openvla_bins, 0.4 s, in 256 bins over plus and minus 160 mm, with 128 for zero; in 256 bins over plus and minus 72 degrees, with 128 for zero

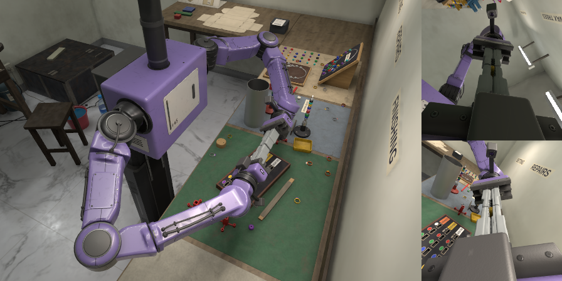R 161 32 862, 47 -62 63, 62 -27 -74, 5. L 175 15 880, -47 63 -62, 61 -27 -74, 5. Base. Camera 930, -1 -71 -70

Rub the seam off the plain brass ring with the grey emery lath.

127 129 127 128 128 128 55 129 127 129 128 128 128 0 128 128 128
